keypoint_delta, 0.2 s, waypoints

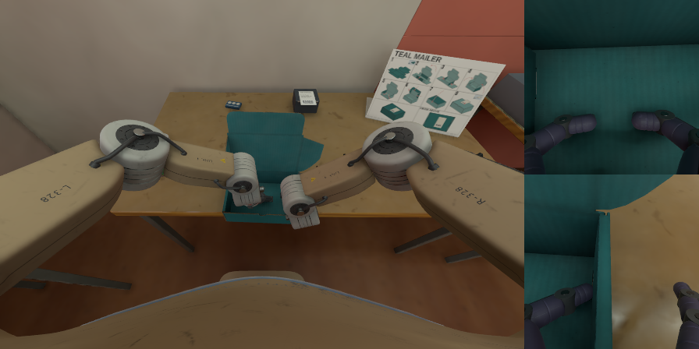R 144 608 344, 18 72 67, 98 -16 -9, 88, tips 0 -26 131, 0 79 144. L -32 634 326, 3 92 38, 100 -2 -4, 34, tips 0 28 126, 0 -23 125. Base. Head 0 55. Camera 633, 0 82 57, 100 0 0

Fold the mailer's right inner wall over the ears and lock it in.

R499507499505497502497499501t500503499i500500500 L498512498505500499488499500t500502504i500494505 B500500500
